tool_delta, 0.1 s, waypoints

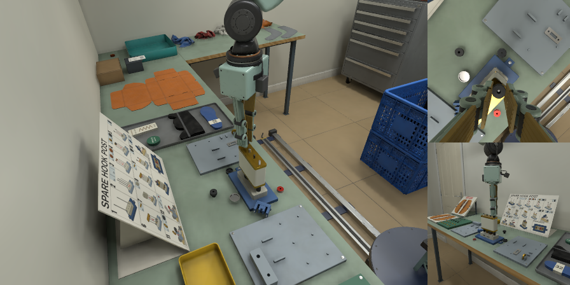R 57 474 630, 0 100 0, 58 0 82, 22. Base. Camera 647, -5 61 79, 100 8 0

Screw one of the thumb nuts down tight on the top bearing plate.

R500500500500500560478 B500500500
